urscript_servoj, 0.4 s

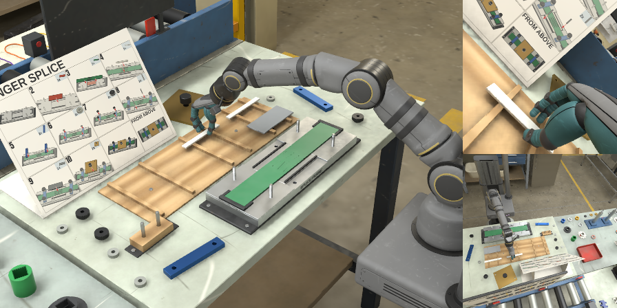R joints -4 49 6 58 -15 37 16, 687 84 25, 0 0 -100, 100 0 0, 18, tips 13 24 105, 20 54 106, 5 55 105. Torso joints 427. Base. Camera -285 1113 953, 53 -62 -58, -77 -64 -2
servoj([-0.0785, 0.8484, 0.1057, 1.0176, -0.2536, 0.6451, 0.2787])
rq_move(197)
set_thumb([0.013, 0.024, 0.105])
set_index([0.020, 0.054, 0.106])
set_middle([0.005, 0.055, 0.105])
set_torso([0.427])
set_base([0.000, 0.000, 0.0000])

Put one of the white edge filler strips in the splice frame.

servoj([-0.0809, 0.8564, 0.1023, 1.0261, -0.2556, 0.6286, 0.2837])
rq_move(255)
set_thumb([0.013, 0.028, 0.104])
set_index([0.020, 0.047, 0.106])
set_middle([0.005, 0.047, 0.105])
